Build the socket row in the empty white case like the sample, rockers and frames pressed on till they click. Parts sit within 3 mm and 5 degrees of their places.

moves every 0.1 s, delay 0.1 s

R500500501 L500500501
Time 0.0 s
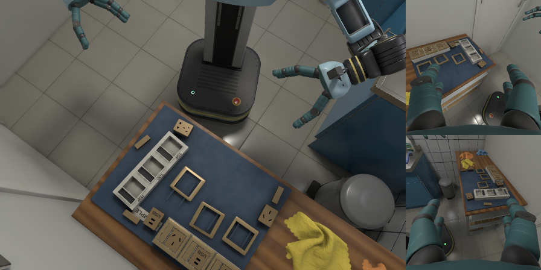C574 R434670370557548434427494432112t519434631i519566631m481566631r481434631e417703453 L552664318418554479468488594112t519566631i519434631m481434631r481566631e624692371

B501502497
B503505489
B507511477
R502499500 L502500500 B511517466
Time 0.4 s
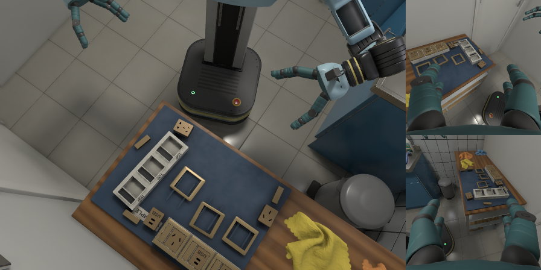C574 R433671372555548432424494435112t519434631i519566631m481566631r481434631e419703454 L549664316418554482471488595112t519566631i519434631m481434631r481566631e623692367

B514522455
B517526446
B520530438
B523533431
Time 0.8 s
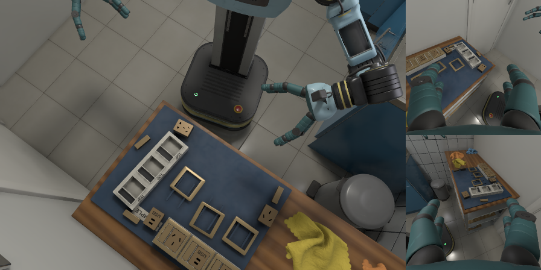C574 R433670377544548424415494447112t519434631i519566631m481566631r481434631e431703461 L539664304416554494486488598112t519566631i519434631m481434631r481566631e619692344

B525535425
B526537421
B527538419
B527538419
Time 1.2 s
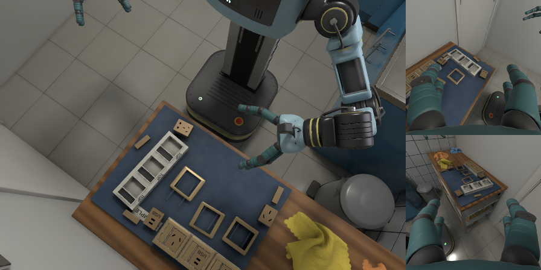C574 R433670385526549416406494468112t519434631i519566631m481566631r481434631e450703468 L520664290417554514509488599112t519566631i519434631m481434631r481566631e607692311

B526537420
B525536423
B524534428
B522531435
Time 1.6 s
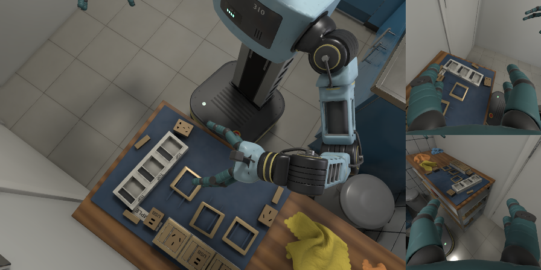C574 R435670394506549413401494490112t519434631i519566631m481566631r481434631e470703470 L498664282422554532531488594112t519566631i519434631m481434631r481566631e587692282

B519528442
B515524451
B512519461
B509513472
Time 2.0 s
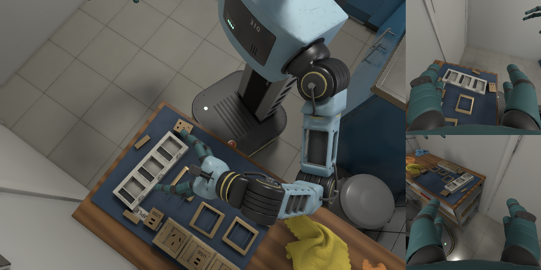C574 R437670398493549413400494505112t519434631i519566631m481566631r481434631e483703469 L483664278428554544544488589112t519566631i519434631m481434631r481566631e571692265

B505508483
hold
hold
hold
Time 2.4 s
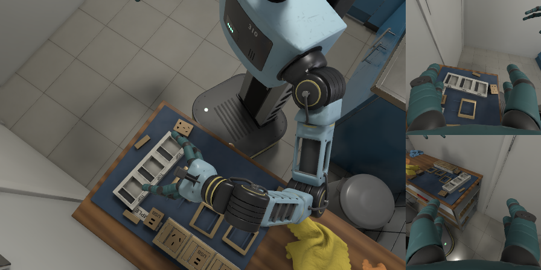C574 R437670400491549413400494508112t519434631i519566631m481566631r481434631e486703469 L479664278429554546547488587112t519566631i519434631m481434631r481566631e567692263

hold
hold
hold
hold
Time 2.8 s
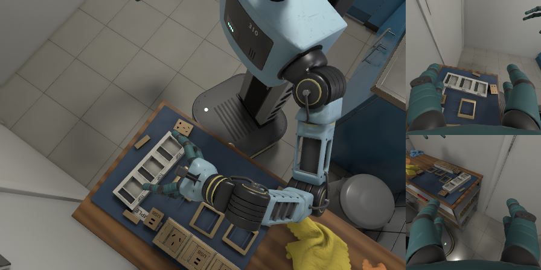C574 R437670400491549413400494507112t519434631i519566631m481566631r481434631e486703469 L479664278429554546547488587112t519566631i519434631m481434631r481566631e567692263

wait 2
L501498503502500500500
L500495509506501501500e501500500
L500490517512503502500e502500500
L500484526520504502500e504500500
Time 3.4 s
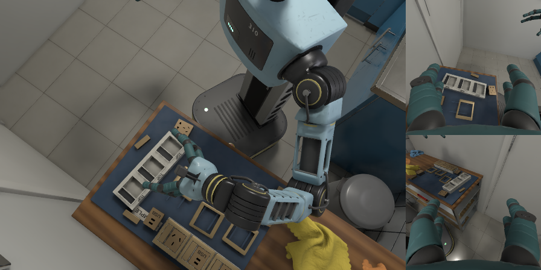C574 R437670400491549413400494507112t519434631i519566631m481566631r481434631e486703469 L479662281429550549548483586112t519566631i519434631m481434631r481566631e568692263

L502477533528506502500e505500500
L504468538536507501500e507500500
L507459539544508499500e509499500
L511449537552509496500e510499500
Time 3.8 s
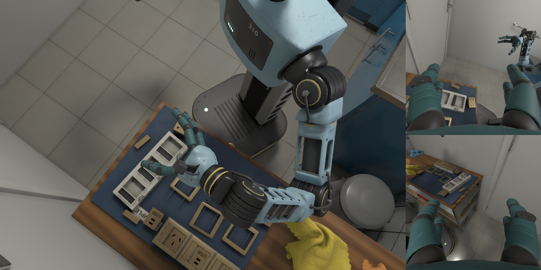C574 R437670400491549413400494507112t519434631i519566631m481566631r481434631e486703469 L480652293433528569554454571112t519566631i519434631m481434631r481566631e570692262

L513442531560511491500e511499500
L514436519567512486500e512499501
L511433504574514480500e512499501
L505435486580515473500e513499501
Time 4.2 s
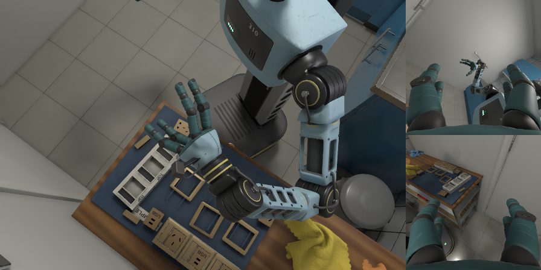C574 R437670400491548413400494507112t519434631i519566631m481566631r481434631e486703469 L484631301443480580549414514112t519566631i519434631m481434631r481566631e574691262

L495445467585518466500e513499501
L483462451589519460500e514498501
L469486440592521454500e514498501
L458515436593522449500e514497501
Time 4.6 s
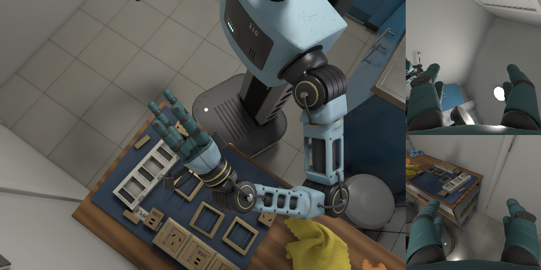C574 R437670400491549413400494507112t519434631i519566631m481566631r481434631e486703469 L480615287438438549505435424112t519566631i519434631m481434631r481566631e579689262

L451547441593523445500e514497501
L451576454593522441500e514496501
L458601474592521438500e514495501
L470622494594520435500
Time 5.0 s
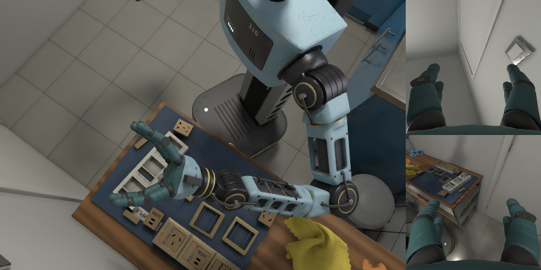C574 R437670400491549413400494507112t519434631i519566631m481566631r481434631e486703469 L463635269409461509473544414112t519566631i519434631m481434631r481566631e583688262

L487632507598515434500
L504623512596507437500
L517605511589498443500
L524584509578491450500
